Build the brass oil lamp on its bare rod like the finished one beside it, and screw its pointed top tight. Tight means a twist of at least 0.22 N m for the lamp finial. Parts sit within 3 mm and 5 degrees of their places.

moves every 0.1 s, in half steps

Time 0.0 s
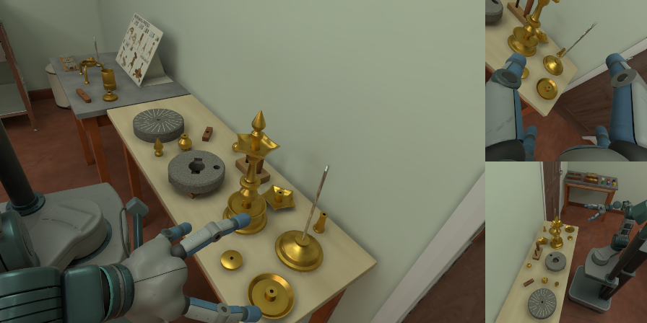C537 R503605320567550555564500423160t500407658i593500658m500593658r407500658e414552318

Rt500501500m500499500r501500500
Rt500505500m500500499r500500499
Rt500525507m500486505r514500505
Rt500525506m500486505r514500505
Rt500525504m500486504r514500504
Rt500526501m500485503r515500503
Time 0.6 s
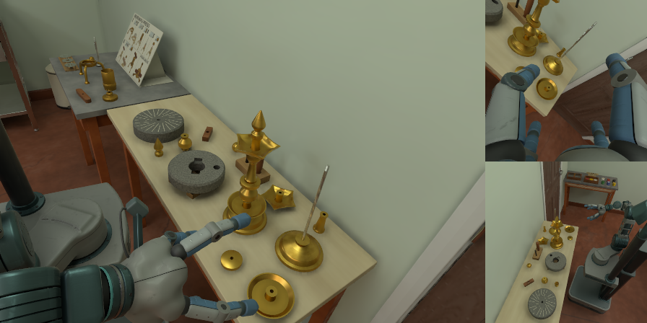C537 R503605320567550555564500423128t500433664i593500658m500580662r420500662e414552318

Rt500525500m500485503r515500503
Rt500525498m500485502r515500502
Rt500518497m500485502r515500502
Rt500512496m500485501r515500501
Rt500508496m500485500r515500500
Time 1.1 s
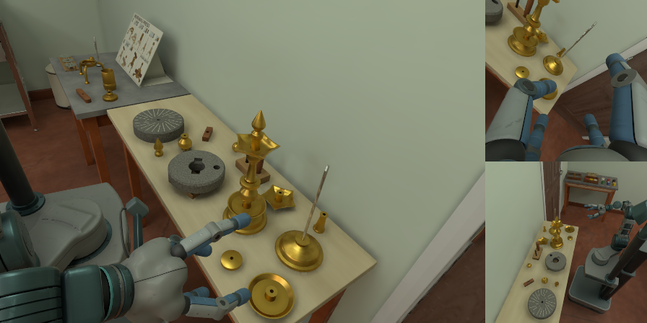C537 R503605320567550555564500423074t500466661i593500658m500559665r441500665e414552318

Rt500505497m500485500r515500500
Rt500503498m500487499r515500499
Rm500490499r514500499
R500498500r514500498
R500490500m500495498r514500497e500490500
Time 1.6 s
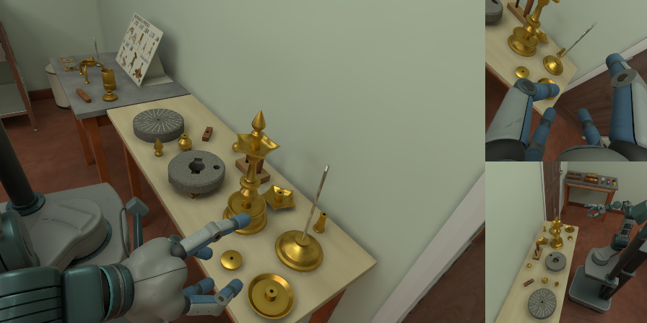C537 R503605320567550555564501423051t500472658i593500658m500542664r462500664e414552318

R500474500r514500497e500472500
R500458500m500496498r514500496e500458500
R500446500m500496498r514500496e500454502
R500446500m500495498r513500495e500456502
R500452500m500495498r513500495e500458502
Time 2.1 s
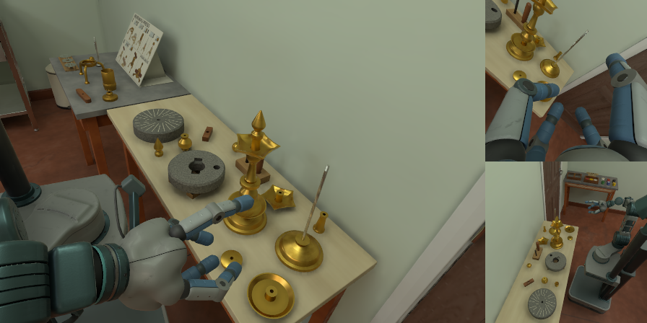C537 R503594320567550555564500423045t500472658i593500658m500535661r482500659e414542318

R500458502m500496498r513500494e500458500
R500460500m500496498r513500494e500458500
R500466500m500496498r512500493e500458498
R500480500m500497498r512500493e501468496
Rr511500492
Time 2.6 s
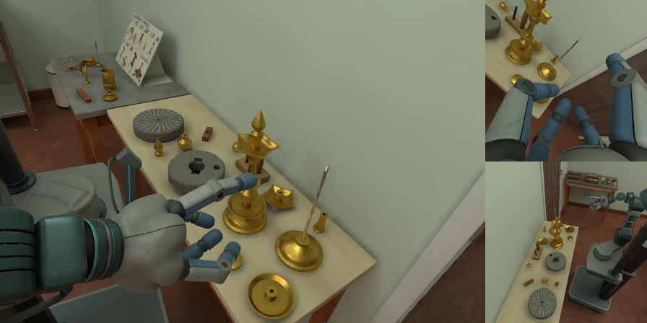C537 R503585320567550555564501423039t500472658i593500658m500530659r500500650e414532318

Rr511500492
Rr511500491
Rr510500491
Rr509500491
R501504502r507500492
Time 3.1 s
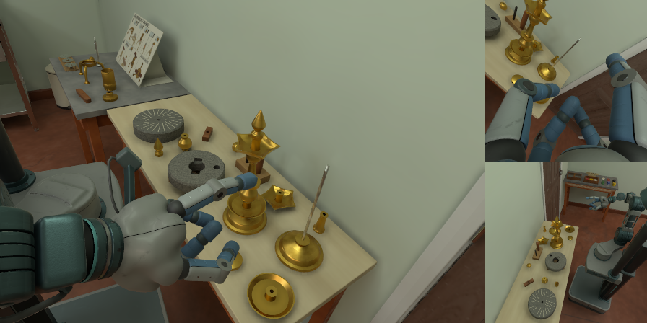C537 R503585320567550555564501423038t500472658i593500658m500529658r516500637e414532318

R507512506498506501500r505500494
R515526514495512505500r503500495
R526546527490520508500r502500495
R537564534487526511500
R540574539486530515500r501500496
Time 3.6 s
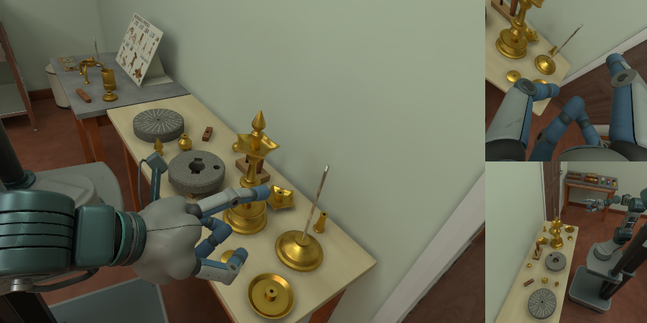C537 R508595325570556544553499415038t500472658i593500658m500529658r521500629e411530325

R542580539485532517500r501500496e486500530
R542582539485534517500r501500496e496500507
R542580539485534517500r501500495e516500492
R544578540487534517500r501500495
R546578540489534518500r501500495
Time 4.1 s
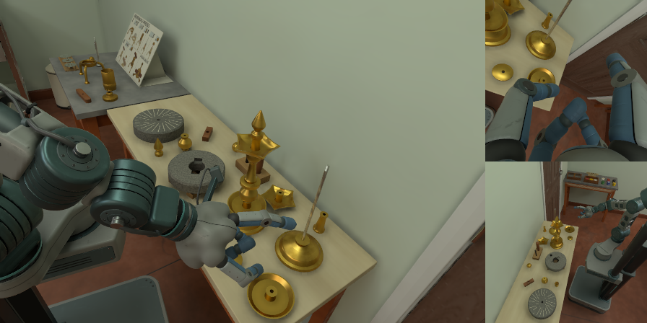C537 R519616334569570516528495404038t500472658i593500658m500529658r523500623e415530327

R546580540489534518500r501500495
R546580540489534518500r501500495e614512530
R545580542491534518500r501500495
R541582541493532519500r501500495
R545584536496528517500r501500495
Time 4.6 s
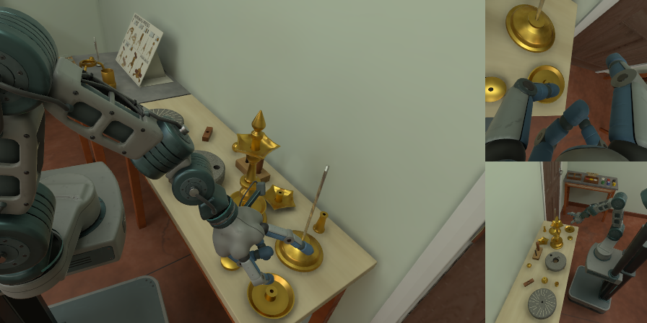C537 R530637343557582492500490400038t500472658i593500658m500529658r524500615e444534335

R539586526497522514500r500500495
R521576514498514508500r500500496
R511560505r500500496
R502534500r500500495
Rr500500495
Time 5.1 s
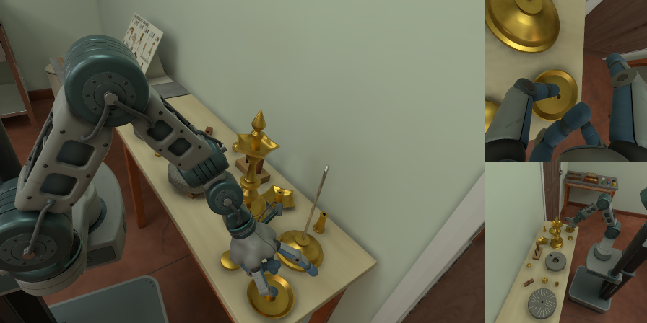C537 R536654347550585485490488401038t500472658i593500658m500529658r525500609e463541345

R500500500r500500495
Rr500500495
Rr500500495
R500512498r499500496
R500528498r499500496
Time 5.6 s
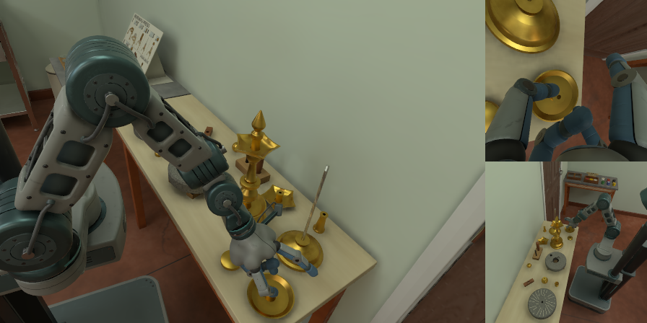C537 R536655347550585485490488401038t500472658i593500658m500529658r524500602e464542345

R503542497r499500497
R503548497e528530511
R503540497e519530507
R500526498e515518506
R500512500e506504501
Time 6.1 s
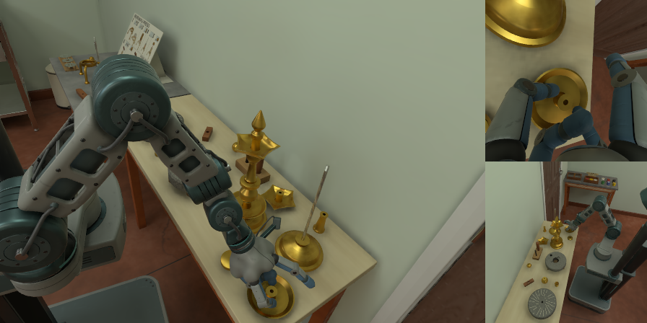C537 R537665346550585485490488401038t500472658i593500658m500529658r523500599e470548347

hold
hold
hold
hold
Rt500510501m500494501
Rm500492500
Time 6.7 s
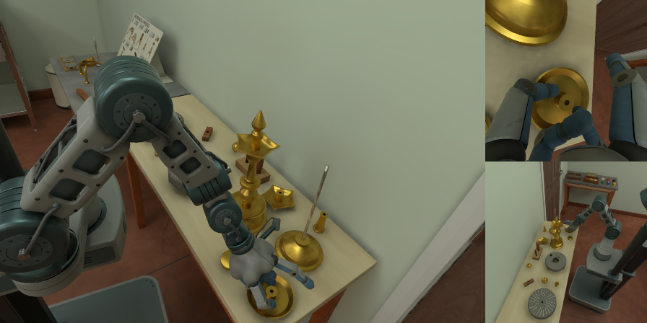C537 R537666346550585485490488401035t500474658i593500658m500528658r523500599e470548347

Rt500511500m500492499
Rt500507499m500490497
Rt500509497m500489496
Rt500511495
Rt500513493
Rt500514492m500489495
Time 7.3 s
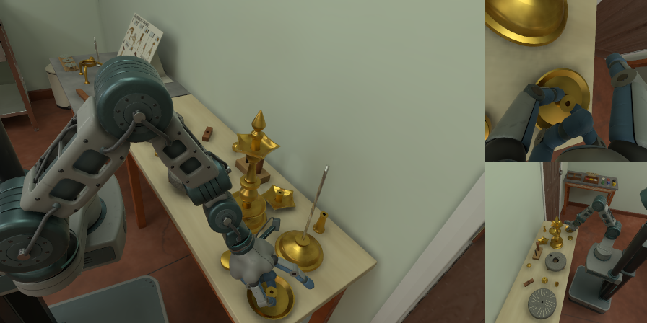C537 R537666346550585485490488401021t500483658i593500658m500523659r523500599e470548347

Rt500513492
Rt500511493
hold
hold
hold
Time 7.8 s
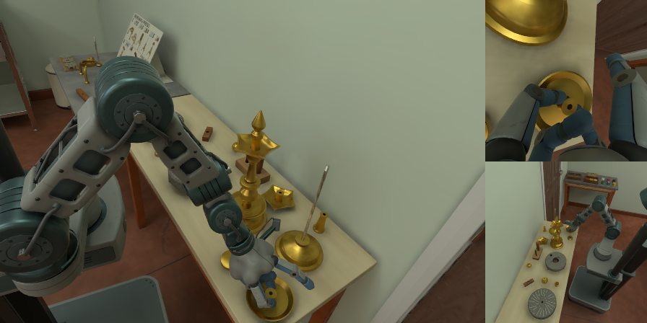C537 R537666346550585485490488401018t500487655i593500658m500525659r523500599e470548347

hold
hold
R500496502
hold
hold
hold
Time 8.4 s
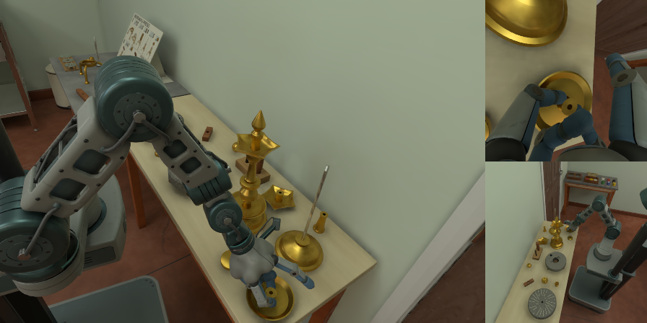C537 R537666346550585485490488401018t500488655i593500658m500525659r523500599e470548347

R500490500
R500480500
R498468500
R498458500
R498462501
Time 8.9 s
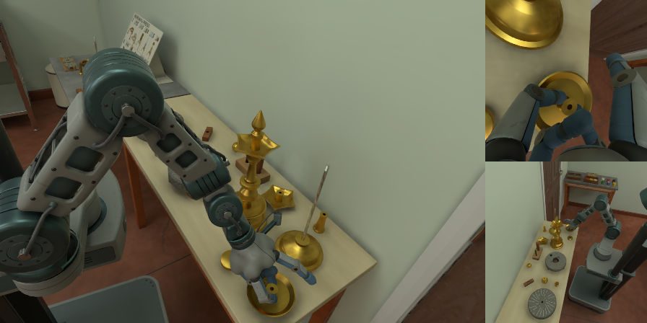C537 R537660346550585485490488401018t500488655i593500658m500525659r523500599e466545346

R500474500
R500488500
hold
hold
hold
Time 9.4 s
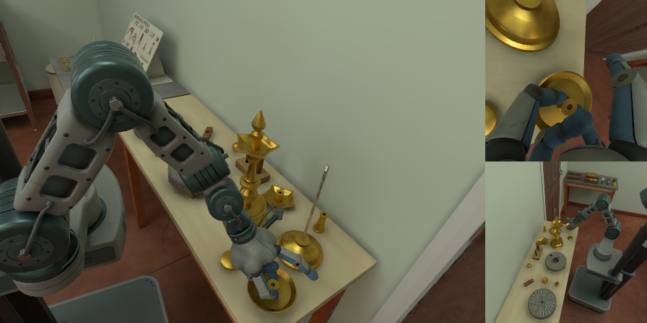C537 R537657346550585485490488401018t500488655i593500658m500525659r523500599e464543345

hold
hold
R500500500
hold
hold
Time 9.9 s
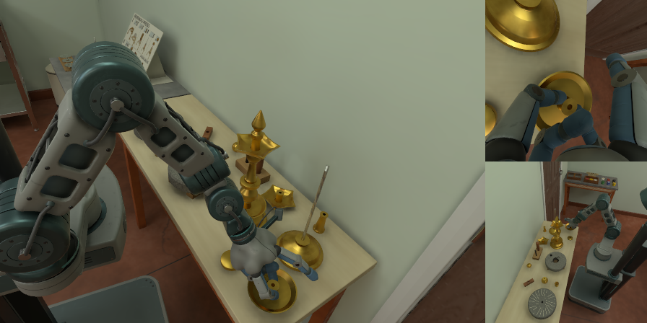C537 R537657346550585485490488401018t500488655i593500658m500525659r523500599e465543345

hold
R498482500
R498462500
R498434500
R500410500
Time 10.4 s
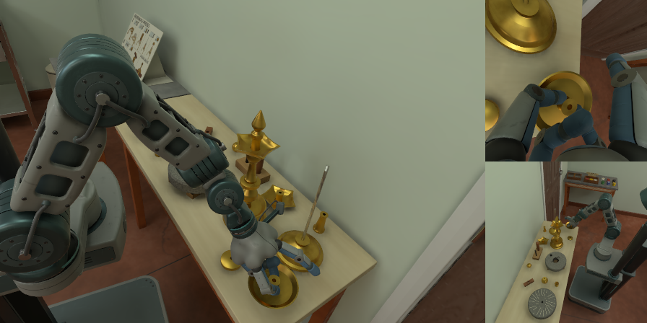C537 R537650346550585485490488401018t500488655i593500658m500525659r523500599e460540343

R500392500
R500386500
R500384500
R500382500500500500500
R500382500
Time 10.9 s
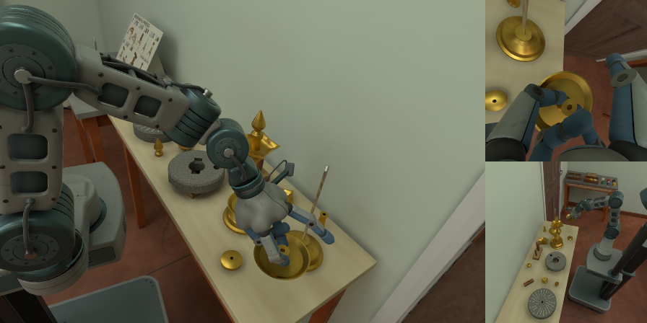C537 R536621346550585485490489401018t500488655i593500658m500525659r523500599e444532336

R500384500
R501388504500498500500
R501392511500496500500
R502404527500492502500
R502422544498486501500
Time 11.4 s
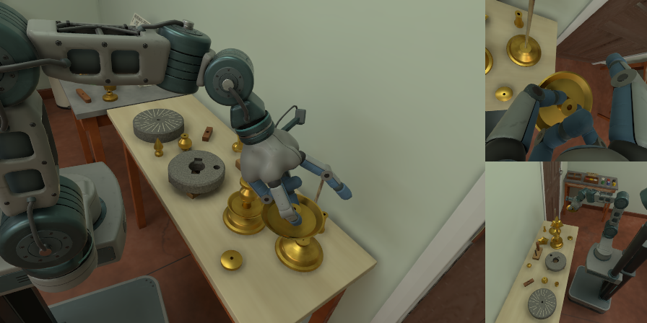C537 R536593348551585487494489401018t500488655i593500658m500525659r523500599e438531333

R504442567498478501500
R506456584500472500500
R509468595500466502500
R517476597500464502500
R539480584500462502500
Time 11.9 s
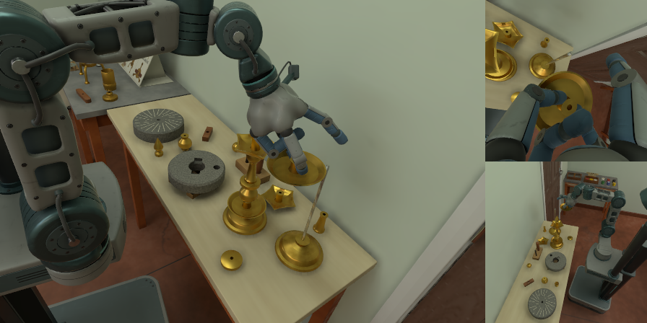C537 R539583370551586500520488403018t500488655i593500658m500525659r523500599e444531337

R560482564501462502500
R584484543502462500500
R592492527500466500500
R567518512500476500500e557518510
R532540504e526518496
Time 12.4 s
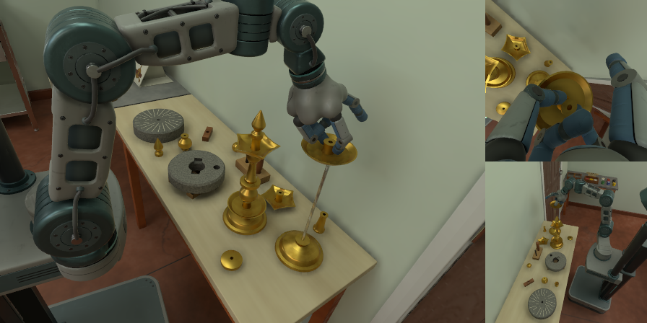C537 R557582382547587515548489413018t500488655i593500658m500525659r523500599e460534344

R507532498502496499500e504508493
R500512498
hold
hold
hold
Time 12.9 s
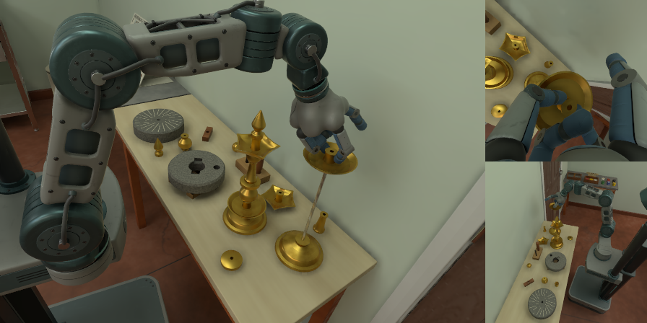C537 R558586382547587516550489414018t500488655i593500658m500525659r523500599e461535343

hold
R500502500
R500504498
R500510500500500502500
R502514500
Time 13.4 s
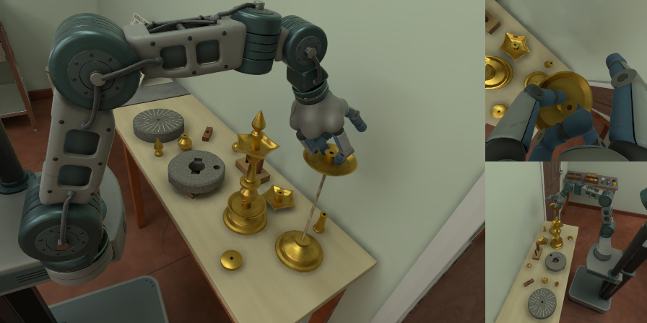C537 R559587381547587516550490414018t500488655i593500658m500525659r523500599e461535343

R502514500500500502500
R500512500
R498510500
R498506500
hold
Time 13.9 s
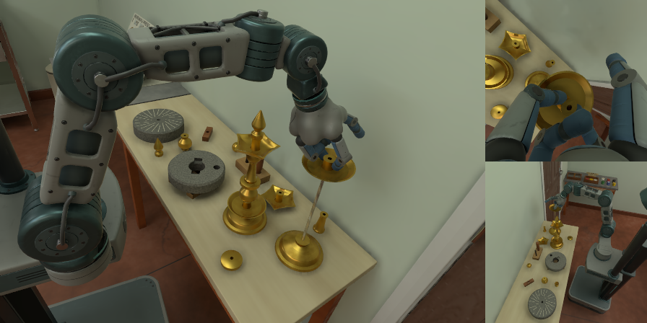C537 R559591382546587516550490414018t500488655i593500658m500525659r523500599e462535344

hold
hold
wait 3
R498496500
hold
hold
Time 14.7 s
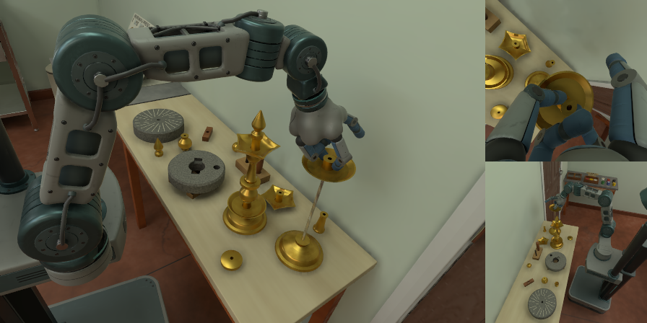C537 R559591382546587516550490414018t500488655i593500658m500525659r523500599e462535344

hold
R498508500
R498518500
R498538500
R498554500
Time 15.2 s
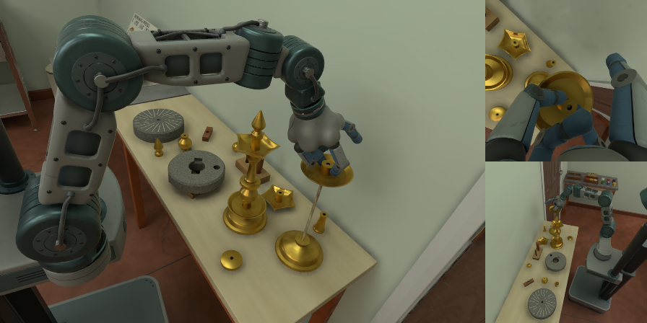C537 R559596382546587516550490414018t500488655i593500658m500525659r523500599e462535344

R499568498
R497572497
R497574497
R499572498
R499574498e516518504
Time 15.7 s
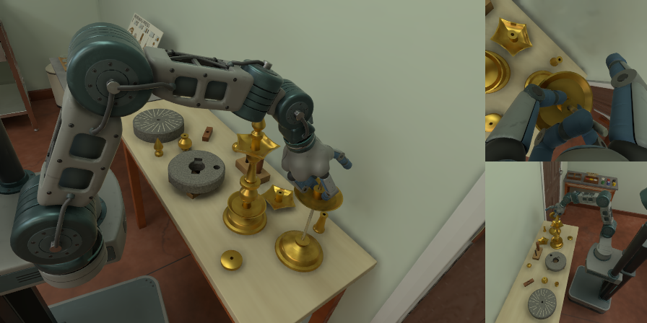C537 R559615382546587516550490414018t500488655i593500658m500525659r523500599e465537344

R499574498
R497572497
R498574500
R499574498
R499572498
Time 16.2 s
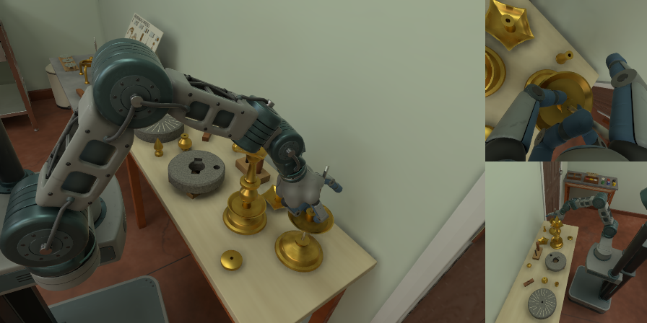C537 R559635382546587516550490414018t500488655i593500658m500525659r523500599e470542347

R499572498
R498572500
R498566500
R499556498e521530507
R499538498
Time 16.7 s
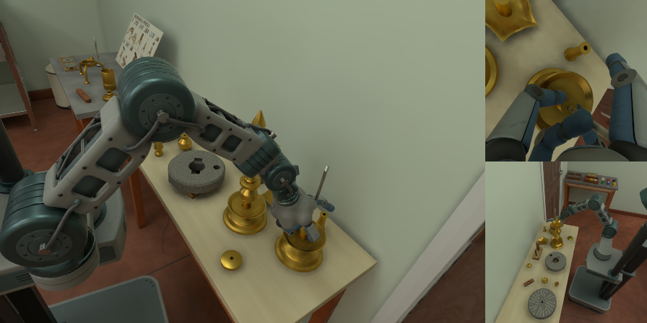C537 R559652382546587516550490414018t500488655i593500658m500525659r523500598e477549349

R498520500
hold
hold
hold
Rt500494500m500506500
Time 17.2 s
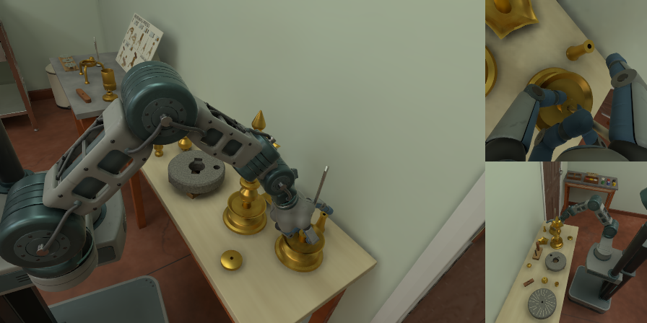C537 R559654382546587516550490414018t500488654i593500658m500525659r523500598e478550350

Rt500491500m500506499
Rt500492499
R498502500t500495500m500506499
Rt500499502m500507500
Rt500501503m500506500
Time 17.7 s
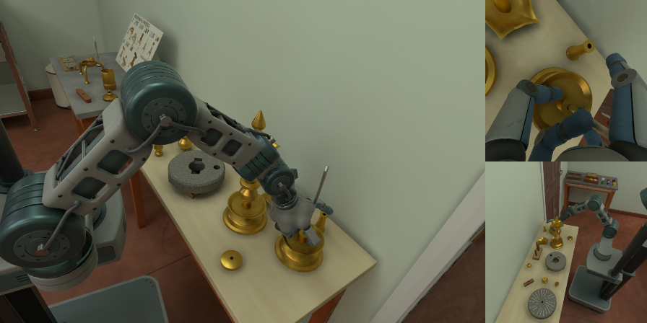C537 R559654382546587516550490414036t500479655i593500658m500534658r523500599e478550350

hold
hold
Rt500500501
hold
Rm500500499
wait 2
R487494495t500480500i450500500m500506500r467500546
R467490490r434500559
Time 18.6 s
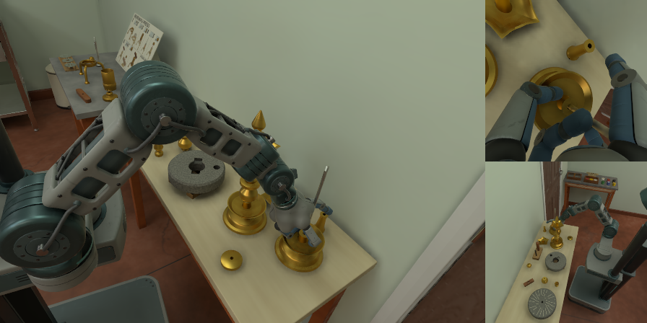C537 R558653381546587516550490414042t500476658i585500660m500538657r521500607e477550350

R439480481t500481499
R418474474
R405474476500496502500t500493500
R410478482498490501500t500498500r489500502
R423484493494480499500r496500501
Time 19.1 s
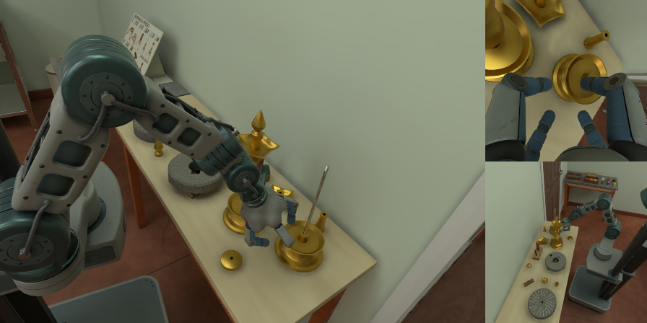C537 R538647376546587517552489415067t500457657i544500658m500542658r458500657e461540344

R435488503492472498500
R443494513490468498500
R449496516488464497500
R452498519489462495500
R452498519491462496500
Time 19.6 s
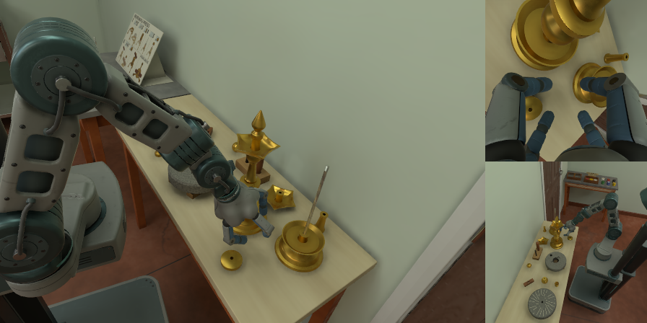C537 R523645379543587523574480436067t500457657i544500658m500543658r457500658e451536341

R452498519491462496500
R452496519491462494500
R452498519491462494500e471494493
R452498519491462494500e471494493
R452498519491462494500e475496494
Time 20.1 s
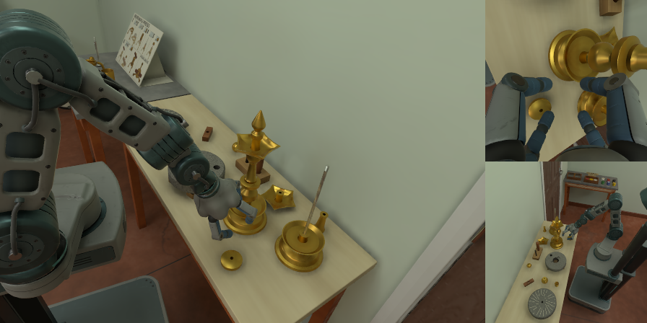C537 R510645384540587530590471466067t500457657i544500658m500543658r457500658e444534339

R452498519491462494500
R452498519491462494500
R452496519492462492500
R454498520492464492500
R455498522492464492500e478498499
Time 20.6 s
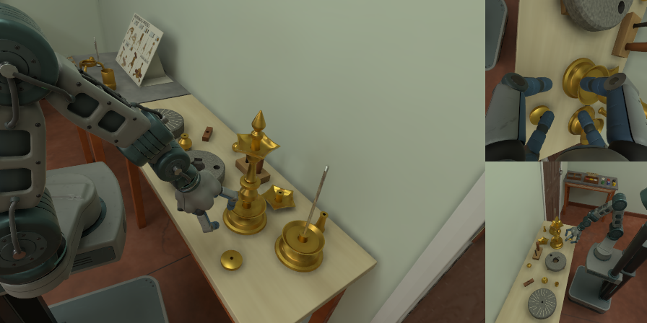C537 R497644389535587535593463501067t500457657i544500658m500543658r457500658e438532337

R459498525494462492500e480500499
R460496527494462492500
R466496531494462492500
R471498534494462492500
R476498539494462490500
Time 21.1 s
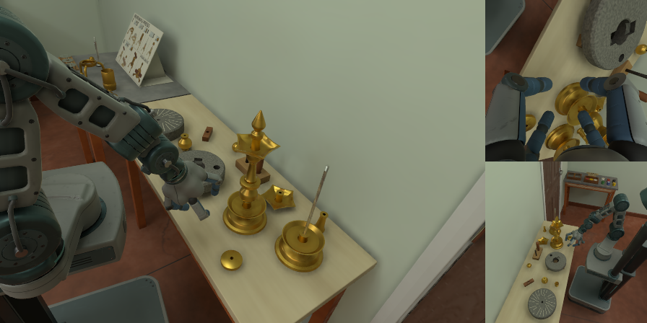C537 R487643397528587541583457534067t500457657i544500658m500543658r457500658e435532338

R481496543494462490500
R484496548494464490500
R488498549494464490500
R488498550495462488500
R489496551497462489500
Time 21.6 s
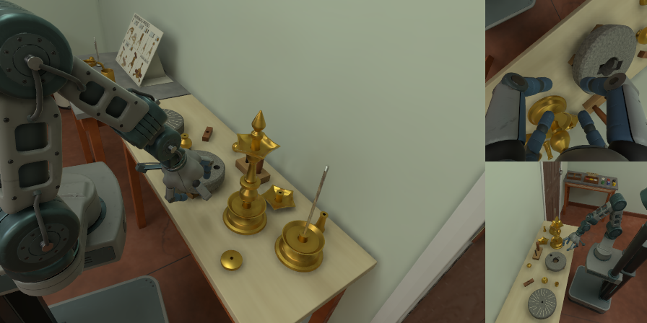C537 R483643409522587545562452562067t500457657i544500658m500543658r457500658e440532342

R489496551497462489500
R489496551497462489500
R489496551497462489500
R489498551497464489500
R489498551497464489500
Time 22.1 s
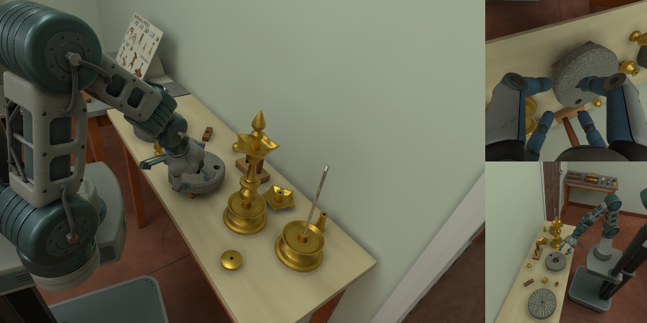C537 R480642423515586548532450580067t500457657i544500658m500543658r457500658e446533348

R489496551497462489500
R490496549499462489500
R491496551499462487500
R489498551499462487500
R489496551499462487500
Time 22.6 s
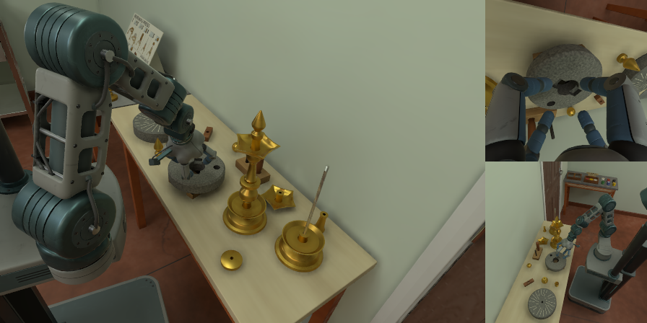C537 R477641436507586550497450587067t500457657i544500658m500543658r457500658e452535356

R489496551501464488500
R489496551500464490500
R489496551500464490500
R491496551501462488500
R489498551501462488500
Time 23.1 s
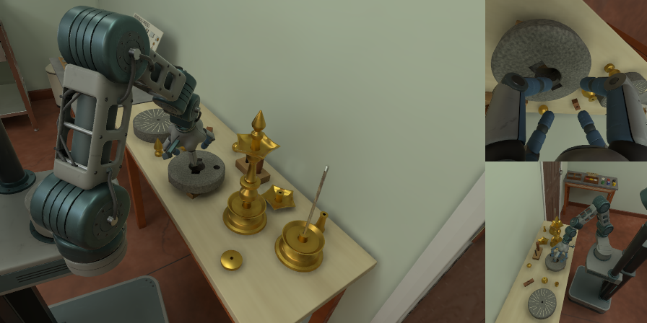C537 R474640450499586551463452580067t500457657i544500658m500543658r457500658e457537365

R489498551501462488500
R489496551503464488500
R489496551503464488500
R489496551503462488500e512518534
R489496551503462488500
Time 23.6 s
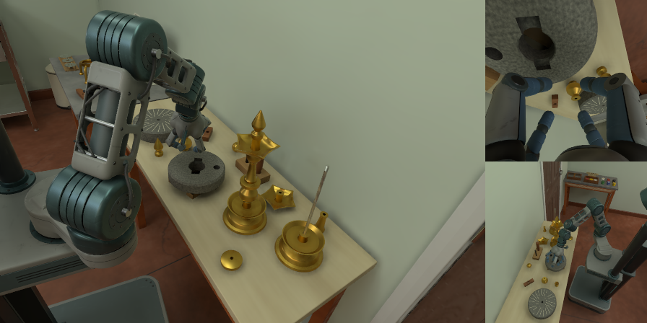C537 R471639463491586550434457561067t500457657i544500658m500543658r457500658e462540375

R490496549503464488500
R489498553505464489500
R489508553505466489500
R488520550504472491500
R489536545503484495500
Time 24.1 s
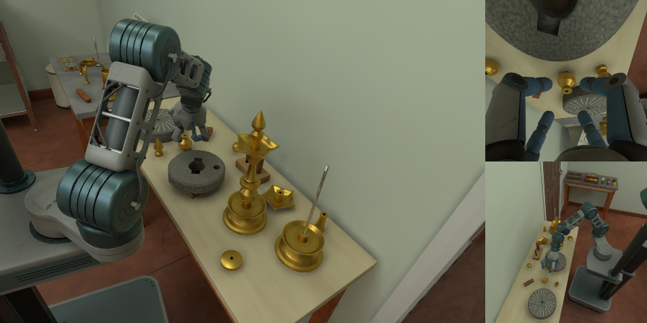C537 R468641476484586549414463536067t500457657i544500658m500543658r457500658e466545387

R489546534
R493532519
hold
R500500500500500500500
hold
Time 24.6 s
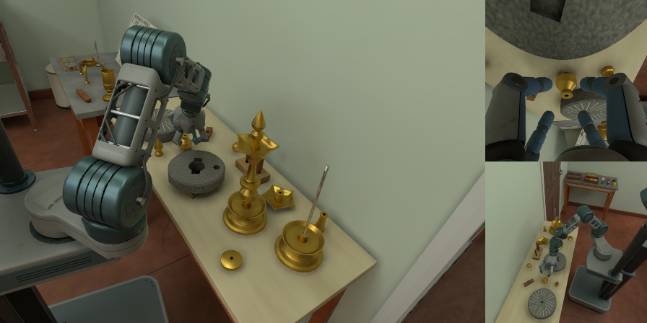C537 R467647481483586549413464534067t500457657i544500658m500543658r457500658e467549393

hold
R497508505
R495520513
R491540527
R489556534
